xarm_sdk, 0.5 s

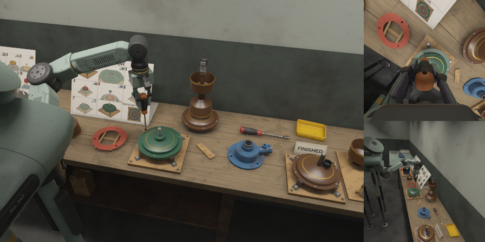R 662 -171 230, 0 0 -100, 62 -79 0, 31. Base. Camera -224 -529 934, 74 16 -65, 22 -98 1
arm.set_servo_cartesian([661.7, -171.0, 229.9, -179.8, -0.1, 38.0])
arm.set_gripper_position(216)
base.move(0.0, 0.0, 0.0)

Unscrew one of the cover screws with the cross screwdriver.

arm.set_servo_cartesian([661.1, -170.1, 225.0, -179.9, 0.0, -27.2])
arm.set_gripper_position(151)
base.move(0.0, -0.2, 0.0)
